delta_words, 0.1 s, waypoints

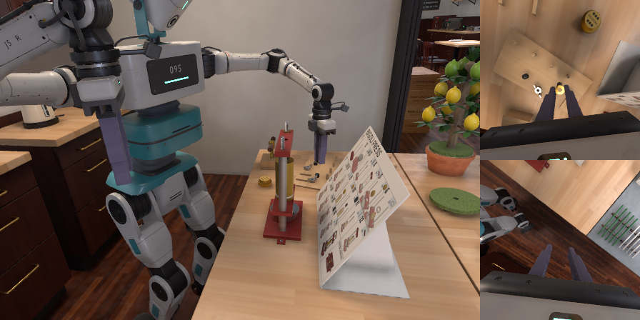R -218 221 477, 0 100 0, 27 0 -96, 42. L 281 486 1062, 1 100 0, 24 0 -97, 23. Base. Camera 571, -2 41 91, 100 6 0

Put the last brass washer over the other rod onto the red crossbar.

R down 1 L left 11 up 22 near 20 tipaway 1 cw 2 close 4 B500500500
